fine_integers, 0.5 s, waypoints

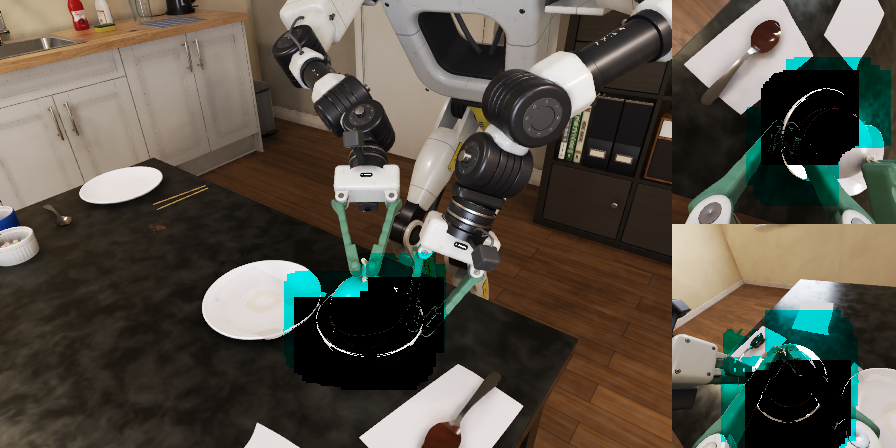R 760 256 155, 72 50 -49, 57 -82 -1, 7. L 728 331 65, 39 -16 -91, 47 -81 35, 3. Camera 1183 607 567, -62 -58 -53, -66 75 -6
75973,25557,15513,-23576,-7382,-13841,658,72834,33150,6520,27113,7977,4860,299

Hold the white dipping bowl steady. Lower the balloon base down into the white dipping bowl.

74804,24423,15976,-23203,-7155,-14157,0,72773,33145,6495,27154,7909,4896,0
